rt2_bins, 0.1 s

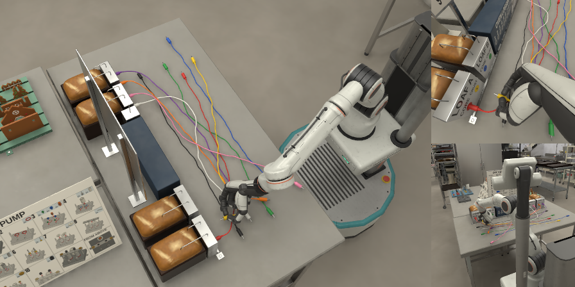R 794 128 48, 53 37 -76, 0 -90 -43, 0, tips 25 53 155, 26 80 157, 9 64 89, -14 61 79, -31 60 72. Base. Camera 1184 589 1583, -29 -42 -86, -86 51 4

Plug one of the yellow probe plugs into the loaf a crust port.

0 137 126 128 128 138 133 255 128 128 128 128 128 128 128 128 128 128 128 128 128 128 128 128 128 128
